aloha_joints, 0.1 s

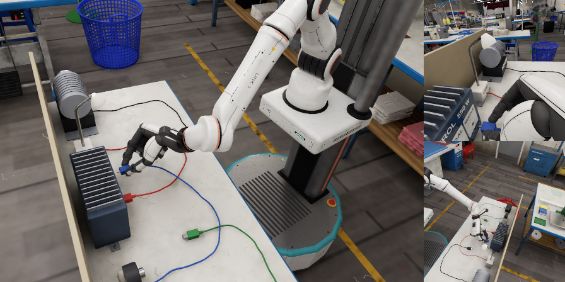R joints -14 35 98 129 -65 14, 763 -28 64, 64 -13 -76, -19 -98 0, 4, tips 22 49 176, 23 84 178, 10 64 89, -14 61 80, -31 60 72. Torso joints 483. Base. Camera 1026 613 817, -48 -55 -69, -80 59 9
[-0.247, 0.614, 1.704, 2.248, -1.130, 0.238, 0.03, 0.022, 0.049, 0.176, 0.023, 0.084, 0.178, 0.010, 0.064, 0.089, -0.014, 0.061, 0.080, -0.031, 0.060, 0.072, 0.483, 0.000, 0.000, 0.000]

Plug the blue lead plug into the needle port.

[-0.245, 0.624, 1.696, 2.241, -1.131, 0.248, 0.00, 0.024, 0.068, 0.170, 0.026, 0.064, 0.171, 0.009, 0.064, 0.090, -0.015, 0.061, 0.080, -0.031, 0.060, 0.072, 0.483, 0.000, 0.000, 0.000]
